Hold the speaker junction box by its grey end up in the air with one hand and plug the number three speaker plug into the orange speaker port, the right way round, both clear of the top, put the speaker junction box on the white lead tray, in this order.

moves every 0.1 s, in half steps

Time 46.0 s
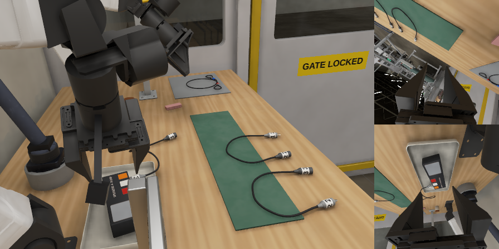C527 R468572344486590540405499470070 L498563460573567487485534593042

hold
hold
hold
hold
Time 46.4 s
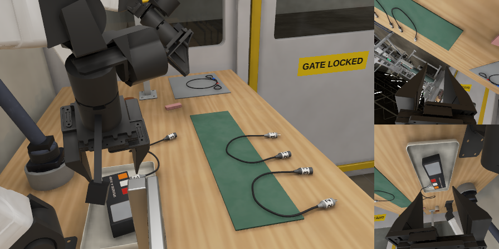C527 R468572344486590540405499470070 L498563460573567487484534593042

done
